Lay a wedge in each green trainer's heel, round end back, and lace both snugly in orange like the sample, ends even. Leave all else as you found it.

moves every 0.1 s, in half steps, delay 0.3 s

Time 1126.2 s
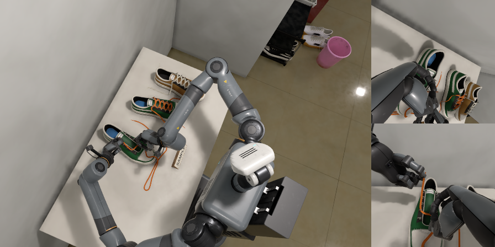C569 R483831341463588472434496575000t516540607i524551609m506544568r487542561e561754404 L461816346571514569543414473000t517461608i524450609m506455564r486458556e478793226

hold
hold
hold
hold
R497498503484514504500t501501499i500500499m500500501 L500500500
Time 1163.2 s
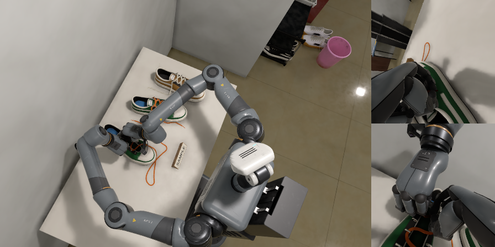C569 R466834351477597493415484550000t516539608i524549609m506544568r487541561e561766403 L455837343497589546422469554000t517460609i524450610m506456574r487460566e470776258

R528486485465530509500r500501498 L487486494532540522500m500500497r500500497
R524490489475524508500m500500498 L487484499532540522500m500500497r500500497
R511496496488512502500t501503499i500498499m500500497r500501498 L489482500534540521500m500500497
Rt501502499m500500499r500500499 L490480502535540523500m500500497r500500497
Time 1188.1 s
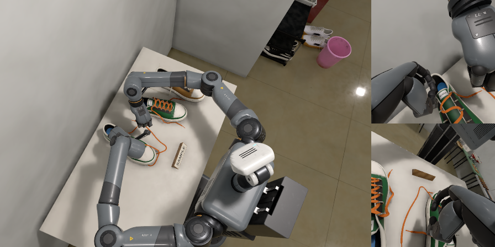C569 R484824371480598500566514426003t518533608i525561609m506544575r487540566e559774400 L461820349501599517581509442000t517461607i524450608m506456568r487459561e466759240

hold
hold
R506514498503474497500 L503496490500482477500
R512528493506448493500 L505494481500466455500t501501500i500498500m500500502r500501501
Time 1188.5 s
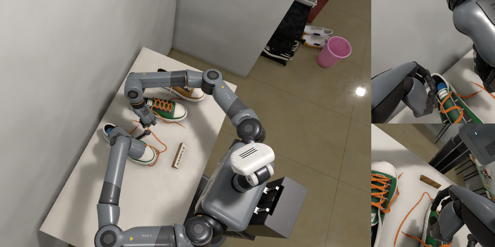C569 R486823371479598498572515432003t518533608i525561609m506544575r487540566e559773400 L461820349501599517581509442000t517461607i524450608m506456568r487459561e466759240

R514534492508438493500e471478486 L505492474499458447500t501505501i501493501m500500505r500501504
R514534492508438493500e472466487 L507494474498458445500t500507501i501490501m500500506r500501505
R517534493508438493500e469462486 L510494475496458446500
R517534493508438493500e470466484 L510494477494458446500t500503500
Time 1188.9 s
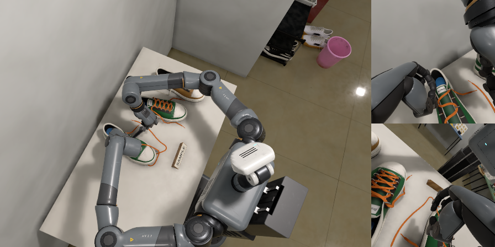C569 R488829370484599496592513464003t518533608i525561609m506544575r487540566e554771398 L463819345528594520591480464000t517463607i525446609m506456572r487460563e466760239

R517532493506438493500e472472483 L510494477492456447500r500500501
R516534492505438492500e476480483 L510496475491456448500
R515534490507436491500e478480483 L511498474489456449500
R514532492508436493500e478476483 L510498475487456449500
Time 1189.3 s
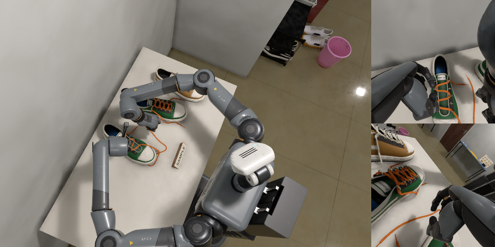C569 R491835368490599495599510505003t518533608i525561609m506544575r487540566e548764395 L465817341552580528585448491003t517467608i525439609m506456575r487460566e467763236

R516532492508438493500e481484484 L510496477485458450500
R517532493508444493500e483492485 L514496475482458449500
R509518496505464496500 L515494477482458449500
L514496475480460450500
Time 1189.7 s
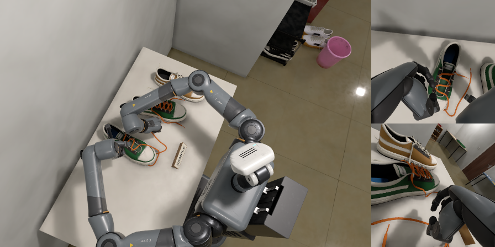C569 R496844366499600499583501555003t518533608i525561609m506544575r487540566e543760391 L469816336569558544552418526003t517468607i525439609m506456575r487460567e467767234

R500500500 L514498475478460449500
L515496477478460449500
L515496477476462449500
L516494475476464449500
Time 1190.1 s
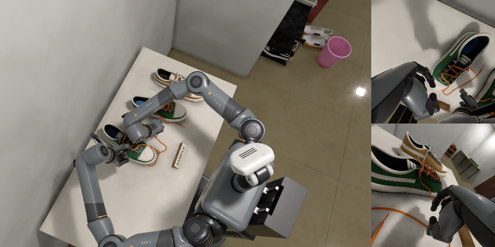C569 R496845366500600500577499564003t518533608i525561609m506544575r487540566e542759390 L471815331572540557512412546003t517468607i525439609m506456575r487460567e468771232

L516494475473466448500
L517494476473468446500
L517496476473468446500
L518494476473470446500
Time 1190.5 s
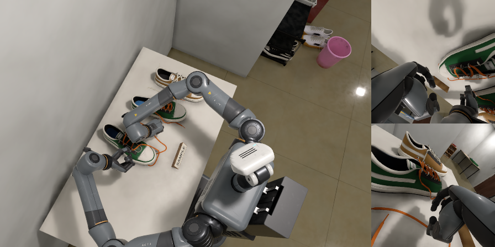C569 R496845366500600500577500564003t518533608i525561609m506544575r487540566e542759390 L475813326565524572460431560003t517468607i525439609m506456575r487460567e470776228

L518494476472472444500
L517494476474474444500
L517494476473476442500e518516469
L517492476473478442500
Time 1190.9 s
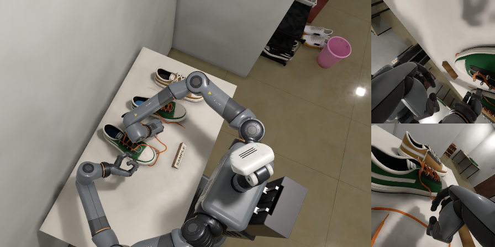C569 R496845366500600500577500564003t518533608i525561609m506544575r487540566e542759390 L478811321555516582424468557003t517468607i525439609m506456575r487460567e473781222

L517492476475478441500
L518492476476480438500
L520492473476482438500
L520492473479486441500
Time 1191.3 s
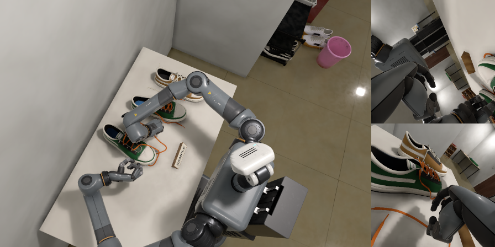C569 R496845366500600500577500564003t518533608i525561609m506544575r487540566e542759390 L481809317547511587412510546003t517468607i525439609m506456575r487460567e477785215

L511496483488492464500
hold
L501500502
L501500502500500500500
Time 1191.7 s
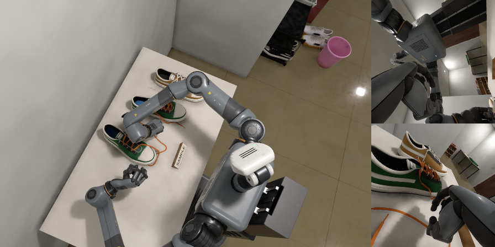C569 R496845366500600500577500564003t518533608i525561609m506544575r487540566e542759390 L484808312541507591420550533003t517468607i525439609m506456575r487460567e483787207

R500506500
R503530497500502500500
R502554495500504500500
R502558495500504500500
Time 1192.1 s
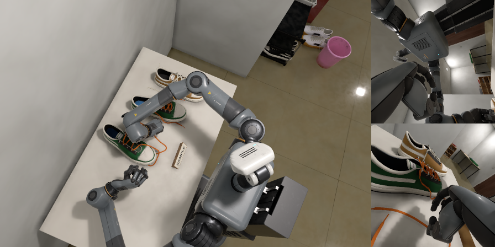C569 R496846366500600500577500564003t518533608i525561609m506544575r487540566e542759390 L484808312541507591420550533003t517468607i525439609m506456575r487460567e483788207

R499546498
R500526500
hold
hold
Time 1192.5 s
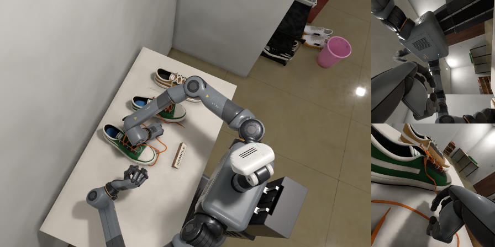C569 R496857365501600500579499562003t518533608i525561609m506544575r487540566e540766387 L484808312541507591420550533003t517468607i525439609m506456575r487460567e483788207

hold
R500500500
R500504500
R502508499
R502512499
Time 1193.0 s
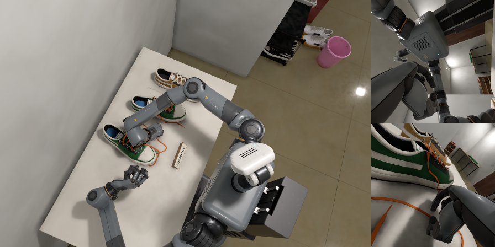C569 R496858365500600500579500562003t518533608i525561609m506544575r487540566e540767387 L484808312541507591420550533003t517468607i525439609m506456575r487460567e483788207

R500512500
R500510500
R500500500
hold
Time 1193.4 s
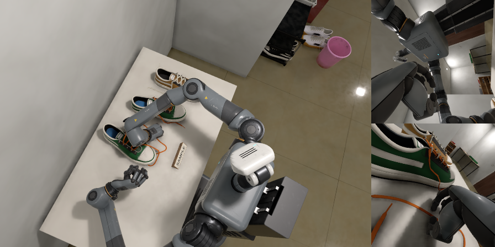C569 R497860365500600500579500562003t518533607i525561609m506544575r487540566e540768386 L484808312541507591420550533003t517468607i525439609m506456575r487460567e483788207

Rt500499500
hold
hold
hold
Rt500501500i500498500
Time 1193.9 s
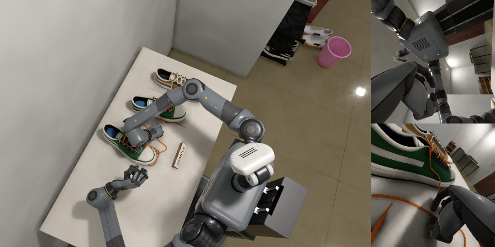C569 R497860365500600500579500562003t518532607i525560609m506544575r487540566e540768386 L484808312541507591420550533003t517468607i525439609m506456575r487460567e483788207

R501500502t500505500i500495500
hold
Ri500495500
Rt500503500i500495500
Ri500495500
Rt500503500
Rt500503500i500496499
